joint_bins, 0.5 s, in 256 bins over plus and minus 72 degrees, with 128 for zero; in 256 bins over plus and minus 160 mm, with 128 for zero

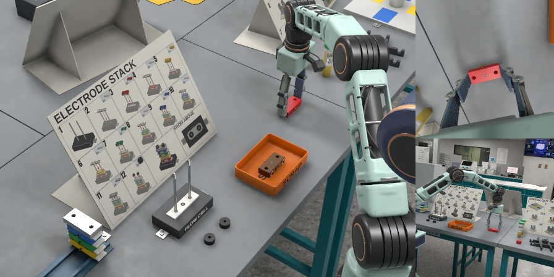R joints 48 47 7 65 -6 69 140, 482 -429 26, 0 0 -100, 1 100 0, 71. Torso joints 255. Base. Camera -180 880 1182, 43 -61 -67, -81 -59 1

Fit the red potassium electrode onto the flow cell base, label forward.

127 122 128 126 128 135 124 111 128 128 128 128
